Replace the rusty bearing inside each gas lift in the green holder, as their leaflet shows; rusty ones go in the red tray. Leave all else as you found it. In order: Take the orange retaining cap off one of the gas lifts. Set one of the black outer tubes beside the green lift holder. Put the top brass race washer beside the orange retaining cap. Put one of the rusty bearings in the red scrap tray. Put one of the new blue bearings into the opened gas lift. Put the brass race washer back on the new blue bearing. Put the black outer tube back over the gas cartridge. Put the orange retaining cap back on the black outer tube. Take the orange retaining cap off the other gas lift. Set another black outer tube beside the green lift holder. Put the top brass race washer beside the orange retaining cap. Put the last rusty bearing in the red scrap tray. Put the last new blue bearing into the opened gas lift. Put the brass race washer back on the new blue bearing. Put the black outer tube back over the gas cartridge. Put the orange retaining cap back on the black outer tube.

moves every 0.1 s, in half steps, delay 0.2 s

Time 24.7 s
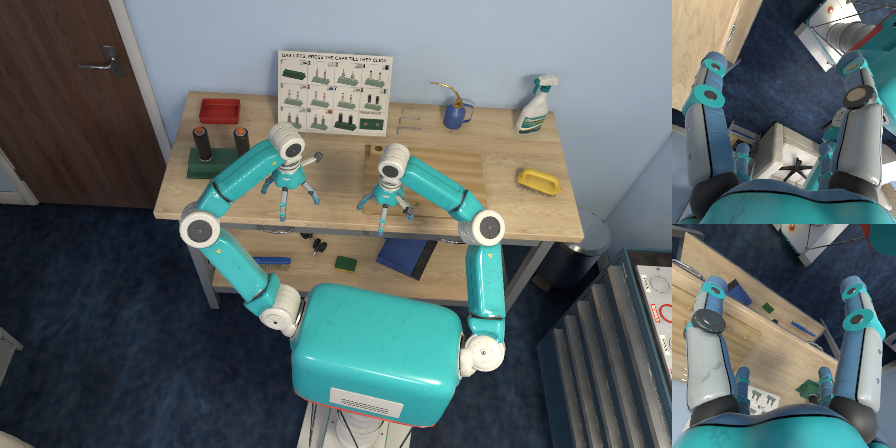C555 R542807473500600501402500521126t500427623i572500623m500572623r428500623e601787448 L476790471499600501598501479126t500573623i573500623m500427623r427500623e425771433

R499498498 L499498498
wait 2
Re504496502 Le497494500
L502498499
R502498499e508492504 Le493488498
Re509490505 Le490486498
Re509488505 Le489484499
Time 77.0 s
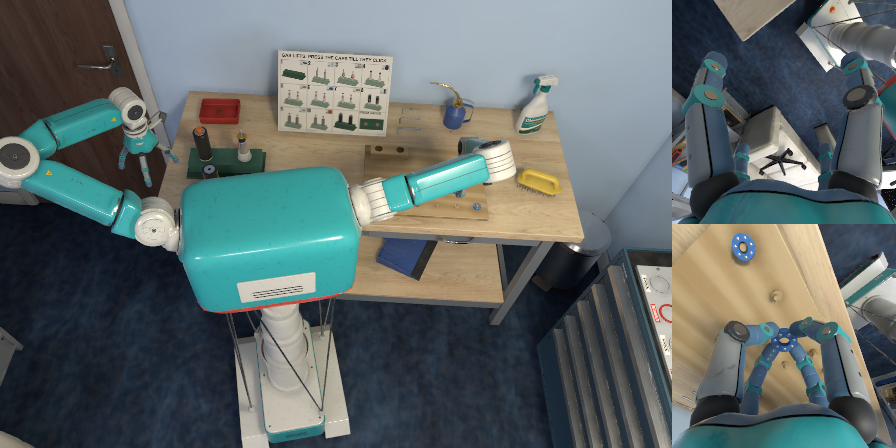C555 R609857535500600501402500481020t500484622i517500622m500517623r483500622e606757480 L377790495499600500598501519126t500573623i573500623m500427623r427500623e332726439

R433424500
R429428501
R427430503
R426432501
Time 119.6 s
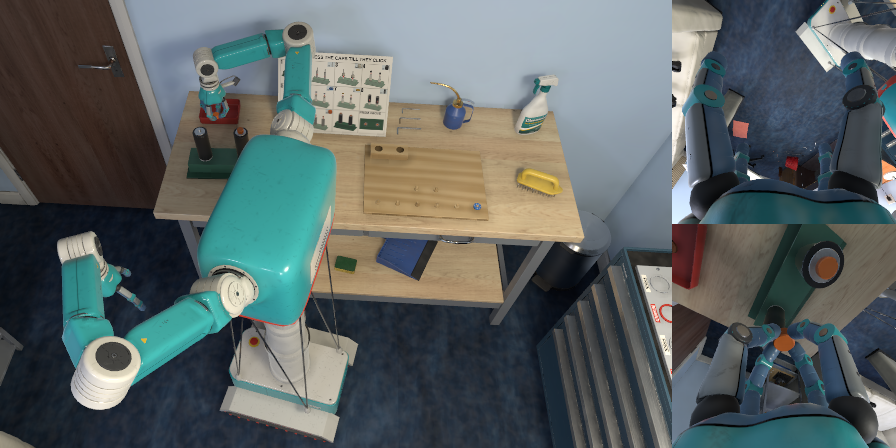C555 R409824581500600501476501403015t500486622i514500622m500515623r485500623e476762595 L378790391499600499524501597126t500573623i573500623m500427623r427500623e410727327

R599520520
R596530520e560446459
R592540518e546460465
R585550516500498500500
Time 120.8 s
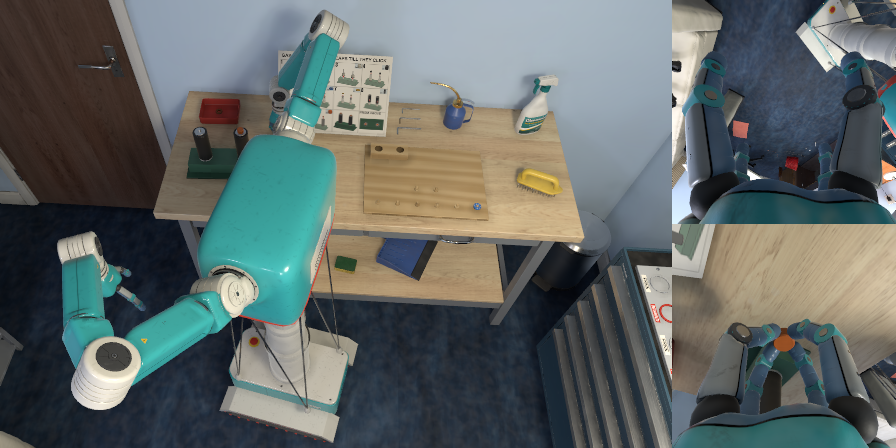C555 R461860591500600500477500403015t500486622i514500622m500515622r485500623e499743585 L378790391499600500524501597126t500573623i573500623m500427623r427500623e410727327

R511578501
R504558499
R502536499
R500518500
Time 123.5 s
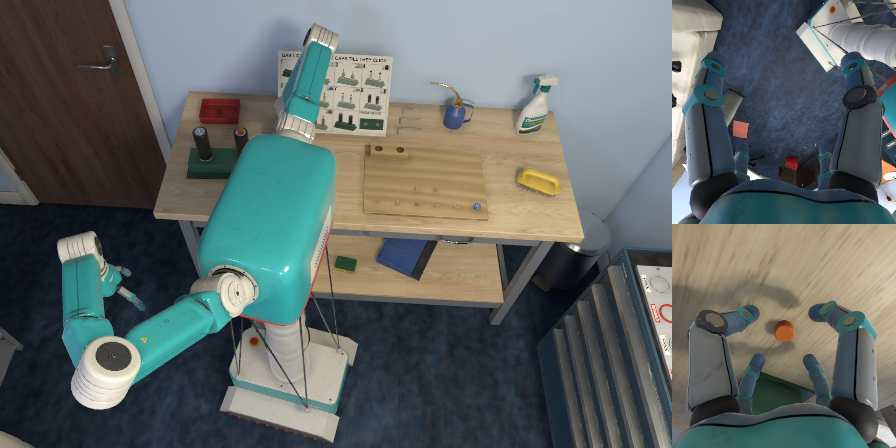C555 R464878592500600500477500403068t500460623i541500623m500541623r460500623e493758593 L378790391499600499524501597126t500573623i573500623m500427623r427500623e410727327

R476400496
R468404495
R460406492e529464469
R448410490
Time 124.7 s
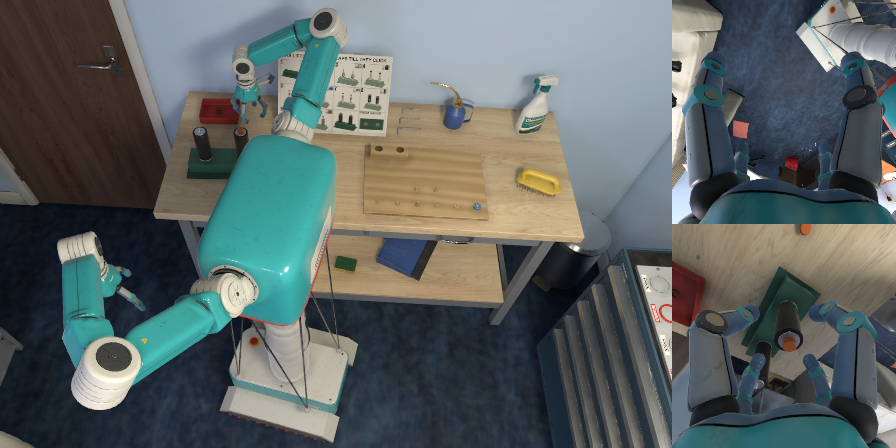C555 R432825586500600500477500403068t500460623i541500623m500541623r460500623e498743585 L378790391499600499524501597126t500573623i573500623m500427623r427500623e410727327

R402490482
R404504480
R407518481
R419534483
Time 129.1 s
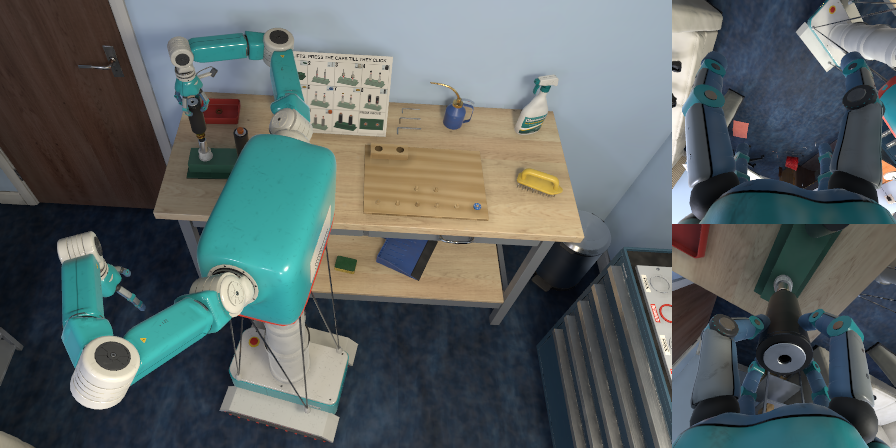C555 R390812577500600500476500403043t500472622i528500623m500529623r472500623e460767595 L378790391499600499524501597126t500573623i573500623m500427623r427500623e410726327

R528512423
R527542426e494510499
R525568436
R520582448
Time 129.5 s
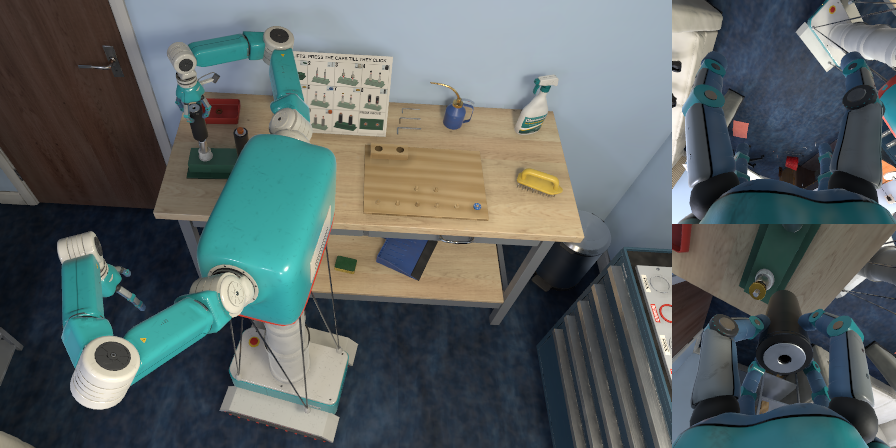C555 R395810563500600500476500403043t500472622i528500623m500529623r472500623e459766595 L378790391499600499524501597126t500573623i573500623m500427623r427500623e410726327

R515590462
R511596473
R508598481
R504600486
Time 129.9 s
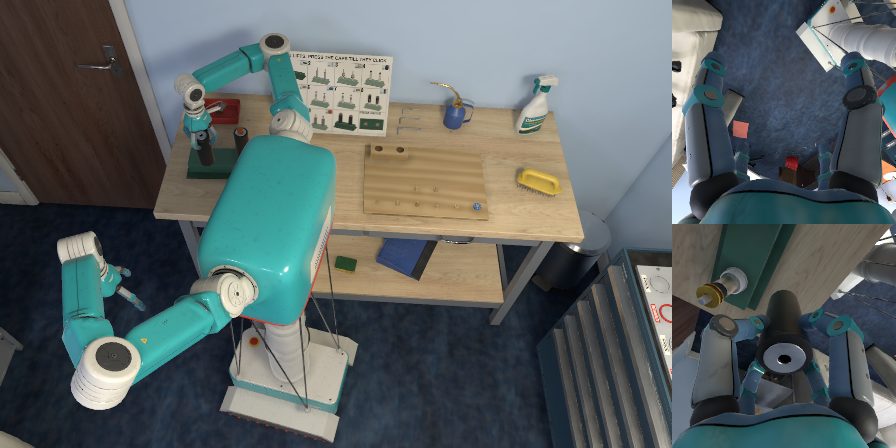C555 R399828552500600500476500403043t500472622i528500623m500529623r472500623e457773595 L378790391499600499524501597126t500573623i573500623m500427623r427500623e410727327

R502594490
R503580495
R503560497
R503538497
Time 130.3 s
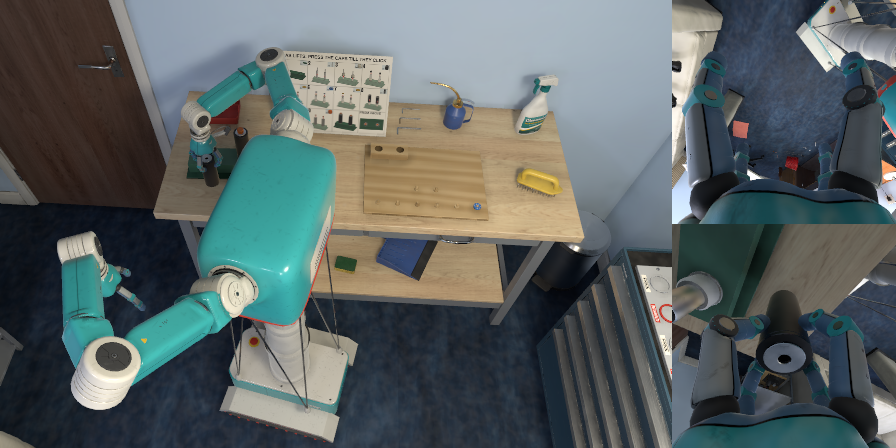C555 R400851548500600500476500403043t500472622i528500623m500529623r472500623e455785594 L378790391499600499524501597126t500573623i573500623m500427623r427500623e410727327

R502516499
hold
R500496500
hold
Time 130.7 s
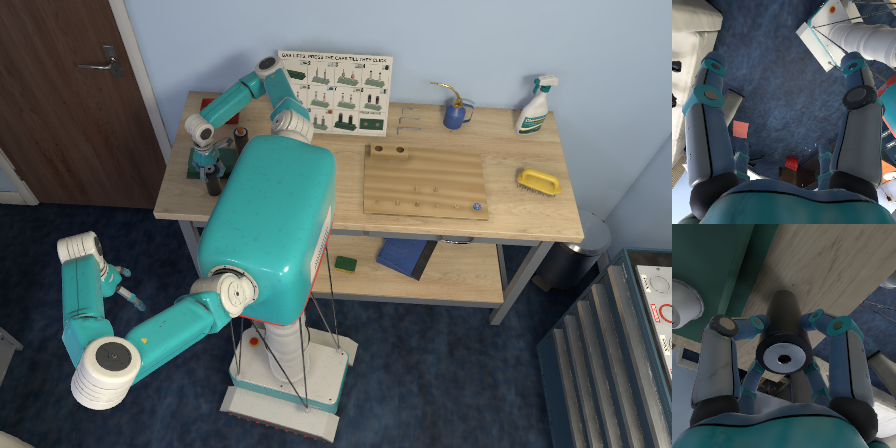C555 R400861548500600500476500403043t500472622i528500622m500529623r472500622e455791593 L378790391499600499524501597126t500573623i573500623m500427623r427500623e410727327

hold
R502498499t500507497i489500496m499489496r511500496
Rt500501500i499500500m500499500r501500500
R501496502t500499500i501500500m500501500r499500500
Rt500498500i502500500m500503500r498500500
R500498500t500496500i503500500m500503500r497500500
Rt500492500i508500500m500508500r492500500
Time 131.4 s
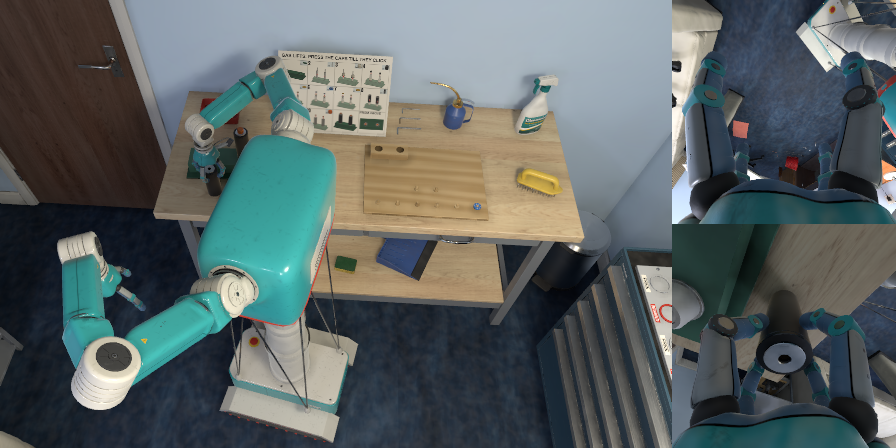C555 R400861548500600500476500403046t500471623i530500623m500531623r470500623e455791593 L378790391499600499524501597126t500573623i573500623m500427623r427500623e410727327

Ri509500500m500507500
Rt500495500i506500500m500505500
hold
hold
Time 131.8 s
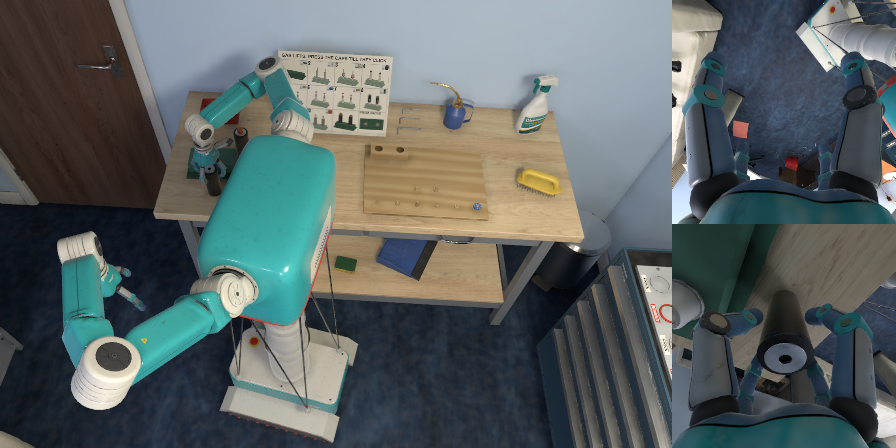C555 R400862548500600500476500403061t500463623i537500623m500537623r463500623e455791593 L378790391499600499524501597126t500573623i573500623m500427623r427500623e410727327

hold
R502494499
R502480499
R501458502
R500436503
R501414504
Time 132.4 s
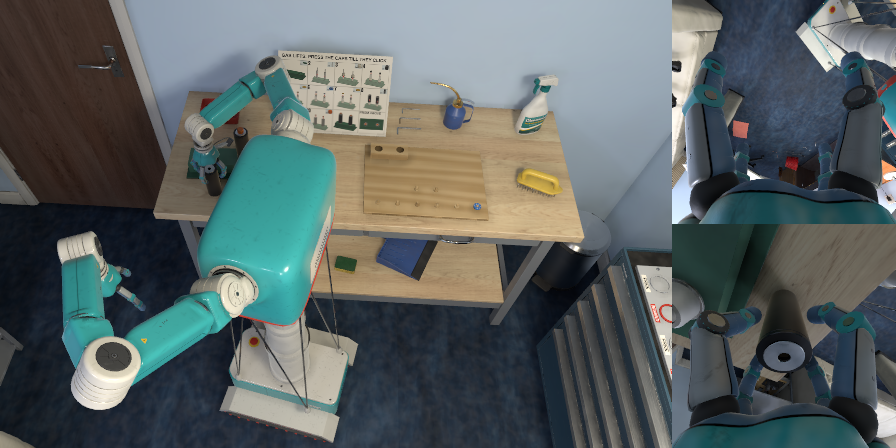C555 R400860548500600500476500403063t500462623i538500623m500538623r462500623e455790593 L378790391499600499524501597126t500573623i573500623m500427623r427500623e410727327

R497402513
R491402528
R484418547e517448505 Le500500500
R476442566e519458505
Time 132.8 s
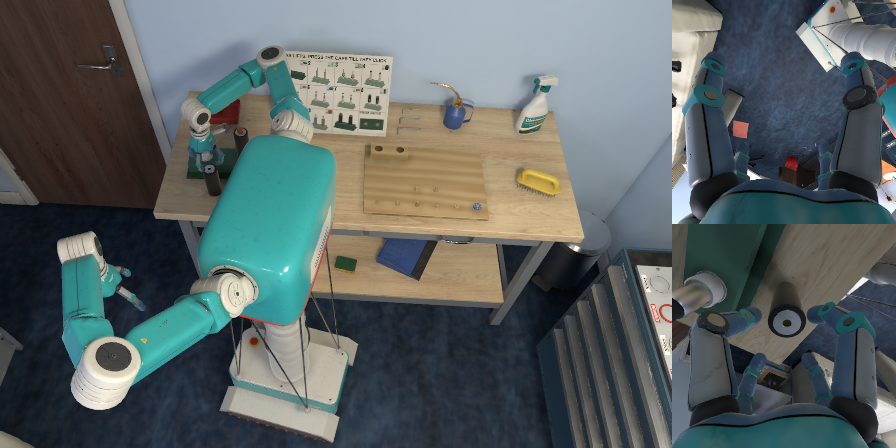C555 R400843550500600500476500403063t500462623i538500623m500538623r462500623e456781594 L378790391499600499524501597126t500573623i573500623m500427623r427500623e410727327

R473470581
R469496592
R471512585
R478516565
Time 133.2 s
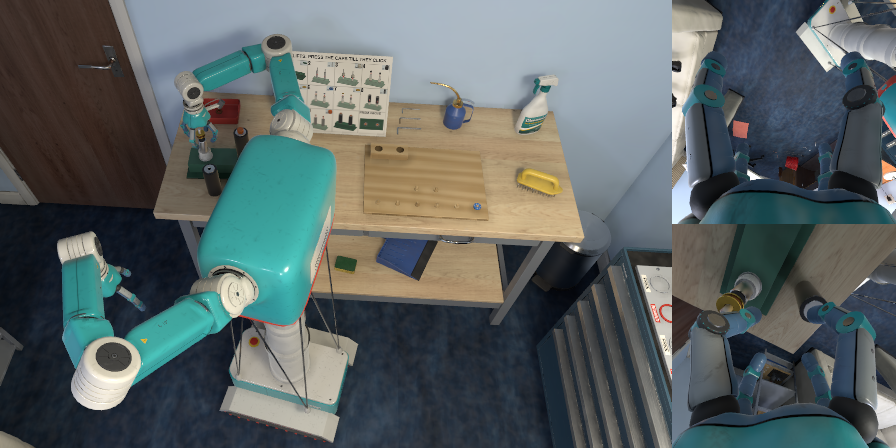C555 R395831563500600500476500403063t500462623i538500623m500538623r462500623e460772595 L378790391499600499524501597126t500573623i573500623m500427623r427500623e410727327

R488512539
R496504514
R501498502501500502500
hold
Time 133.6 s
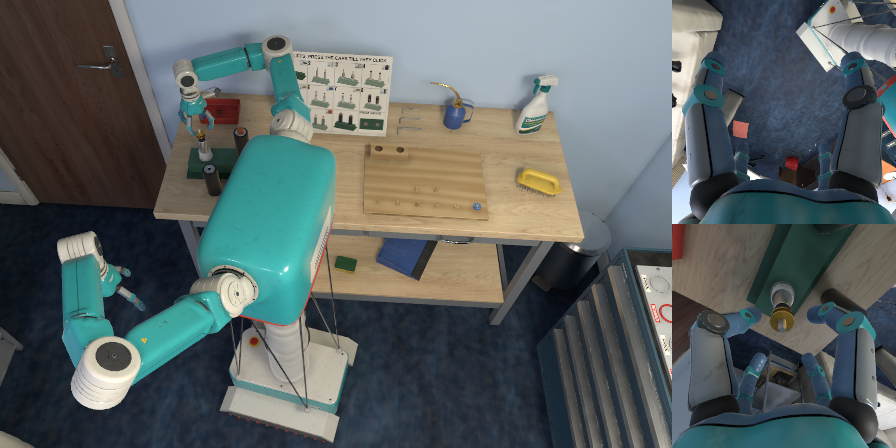C555 R390834578500600499476499403063t500462623i538500623m500538623r462500623e460774595 L378790391499600499524501597126t500573623i573500623m500427623r427500623e410727327

hold
R502514499t500508500i492500500m500492500r508500500
R503532497t500502500i496500500m500496500r504500500
R503538497t500510498i485500497m500485497r515500497
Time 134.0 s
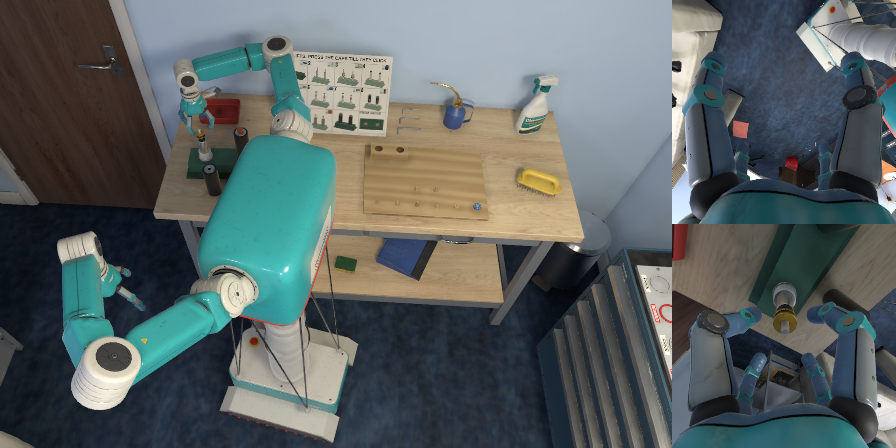C555 R390834578500600500476500403063t500462623i538500623m500538623r462500623e460774595 L378790391499600499524501597126t500573623i573500623m500427623r427500623e410727327

R502532499t500504500i495500500m500495500r504500500
R500516500i496500501m500496501r504500501
R502504499i499500501m500499501r501500501
Rt500510497i485500495m500485495r515500495
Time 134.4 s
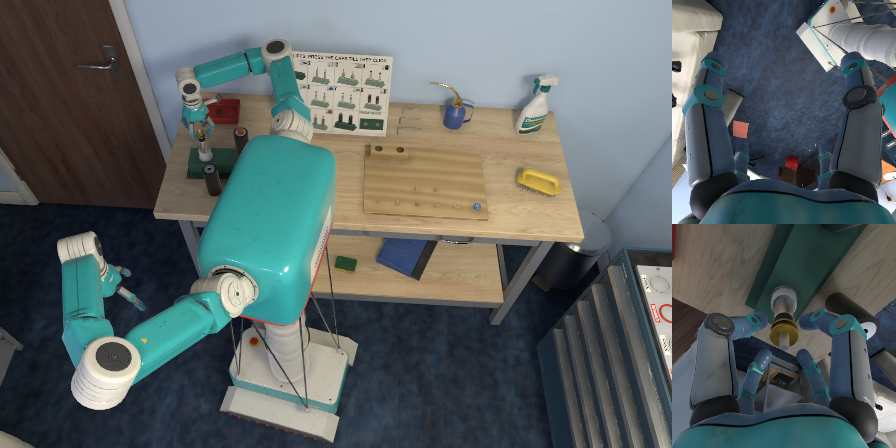C555 R390842578500600500476500403044t500471622i528500622m500528622r472500622e459777595 L378790391499600499524501597126t500573623i573500623m500427623r427500623e410727327

Rt500502500i499500500m500499500r501500500
Ri499500500m500499500r501500500
Rt500502502i500500502m500500502r500500502
Rt500508501
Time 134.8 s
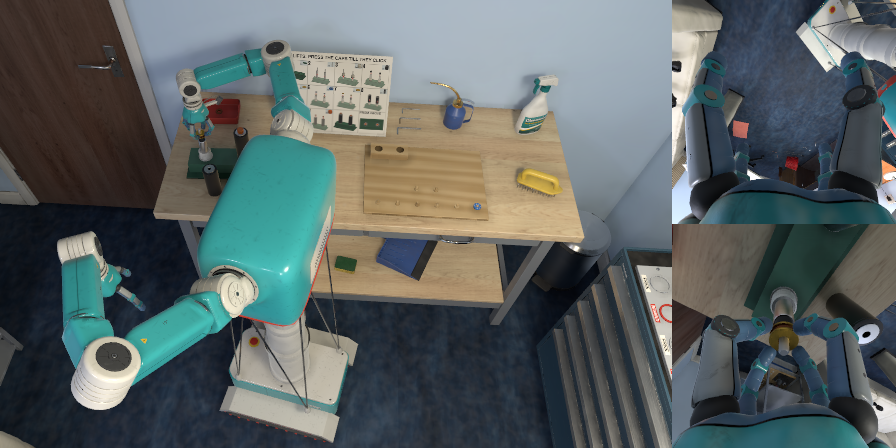C555 R390843578500600500476500403031t500476621i521500621m500521621r479500621e459778595 L378790391499600499524501597126t500573623i573500623m500427623r427500623e410727327

Rt500504501i497500501m500497501r503500501
Rt500505500i496500501m500496501r504500501
Rt500502500i499500500m500499500r501500500
Rt500503499i497500499m500497499r503500499
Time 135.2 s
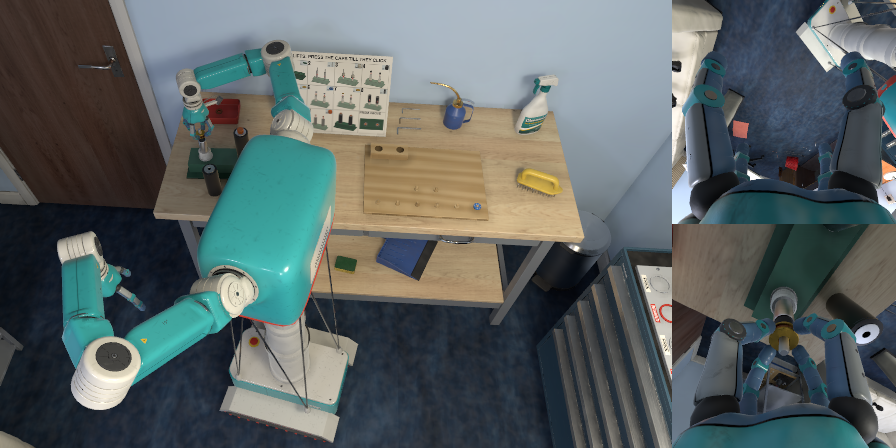C555 R390843578500600500476500403029t500479623i521500623m500521623r478500623e459778595 L378790391499600499524501597126t500573623i573500623m500427623r427500623e410727327

Rm500497498
hold
hold
R500478500
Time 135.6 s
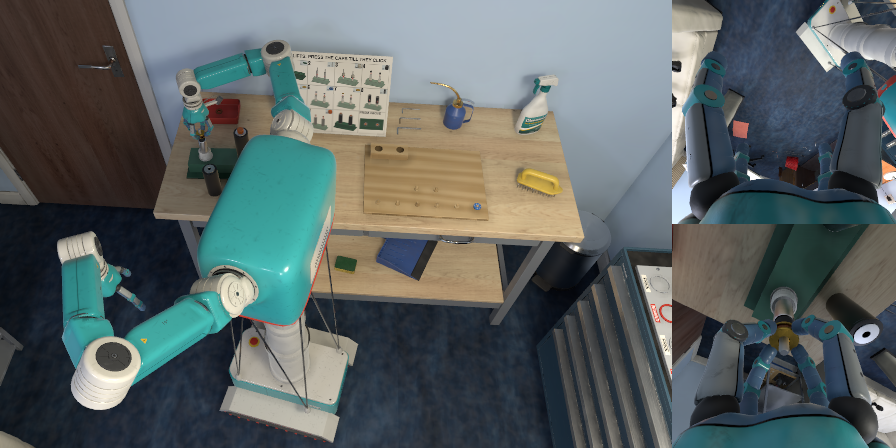C555 R390843578500600500476500403026t500481623i520500623m500520623r480500623e459778595 L378790391499600499524501597126t500573623i573500623m500427623r427500623e410727327

R503460500
R507456499
R515462503
R540464508
